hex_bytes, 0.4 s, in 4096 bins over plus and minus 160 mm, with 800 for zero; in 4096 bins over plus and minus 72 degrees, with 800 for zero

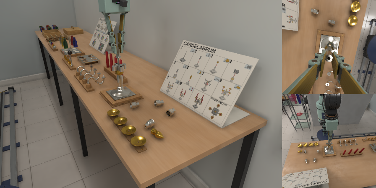R -118 247 981, 0 100 0, -86 1 -51, 19. Base. Camera 507, -1 45 89, 100 2 0

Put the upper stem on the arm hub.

8008039A6800800800FEC800800800
